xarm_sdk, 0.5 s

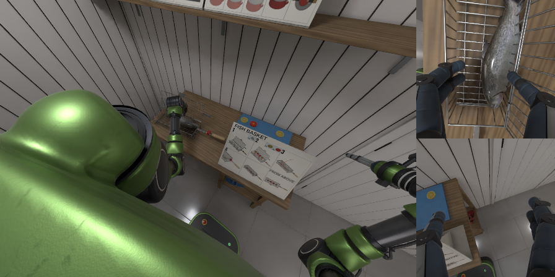R 626 -320 1242, 66 -11 -74, -17 -99 0, 126, tips 0 -75 146, 12 74 147, -12 74 147. L 523 617 1001, -3 22 -97, 98 19 1, 66, tips 0 43 145, 12 -40 147, -12 -40 147. Base. Camera 92 44 1732, 46 35 -82, 60 -80 0
right.set_servo_cartesian([625.9, -319.7, 1242.2, -180.0, -42.0, -9.8])
right.set_gripper_position(850)
right.move_thumb(0.0, -74.9, 145.6)
right.move_index(11.5, 73.7, 146.7)
right.move_middle(-11.5, 73.7, 146.7)
left.set_servo_cartesian([523.0, 617.4, 1001.0, 179.2, -12.9, 100.9])
left.set_gripper_position(444)
left.move_thumb(0.0, 43.1, 145.2)
left.move_index(11.5, -40.0, 146.6)
left.move_middle(-11.5, -39.7, 146.7)
base.move(0.0, 0.0, 0.0)

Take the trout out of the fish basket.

right.set_servo_cartesian([626.3, -319.4, 1242.0, -180.0, -42.0, -9.8])
right.move_thumb(0.0, -74.8, 145.6)
right.move_index(11.5, 73.6, 146.8)
right.move_middle(-11.5, 73.6, 146.8)
left.set_servo_cartesian([518.4, 597.8, 1002.5, 178.4, -19.7, 101.1])
left.set_gripper_position(525)
left.move_thumb(0.0, 47.2, 145.6)
left.move_index(11.5, -46.5, 146.7)
left.move_middle(-11.5, -46.0, 146.7)
